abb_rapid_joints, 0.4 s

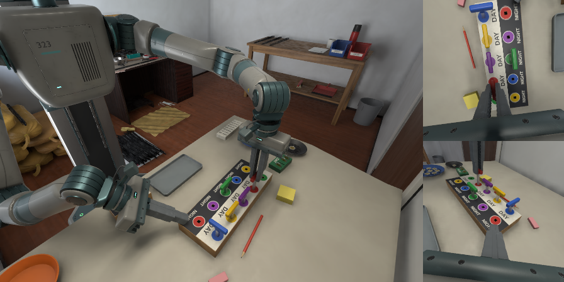R joints 29 14 -29 104 -138 72 -14, 674 6 832, 47 62 -63, 80 -60 0, 0. L joints 78 29 -75 69 -103 94 -45, 741 243 879, 0 0 -100, -99 -14 0, 11. Torso joints 680. Camera 964 -175 1343, -57 57 -59, 70 71 1
T_ROB_R: MoveAbsJ [29.4,13.6,-29.2,104.4,-138.3,72.1,-13.7], vmax, fine, tool0;
T_ROB_R: g_MoveTo 0.0;
T_ROB_L: MoveAbsJ [77.9,29.3,-75.0,68.8,-103.3,94.4,-44.5], vmax, fine, tool0;
T_ROB_L: g_MoveTo 10.8;
Set_torso [679.9];

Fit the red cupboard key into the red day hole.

T_ROB_R: MoveAbsJ [29.4,13.6,-29.5,103.8,-138.5,72.4,-13.7], vmax, fine, tool0;
T_ROB_R: g_MoveTo 0.1;
T_ROB_L: MoveAbsJ [77.0,29.1,-75.2,68.2,-103.7,93.4,-44.9], vmax, fine, tool0;
T_ROB_L: g_MoveTo 0.0;
